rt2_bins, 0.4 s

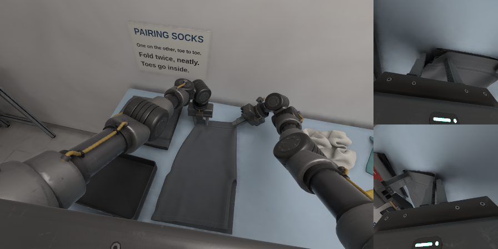R 645 -157 829, -2 61 -79, 2 -79 -61, 6. L 639 10 816, 0 -9 -100, -5 -99 9, 46. Base. Head 8 54. Camera 122 10 1502, 58 8 -81, 14 -99 0

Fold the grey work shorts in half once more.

0 128 128 128 128 128 128 238 129 124 128 128 128 128 196 128 128 128 128 128
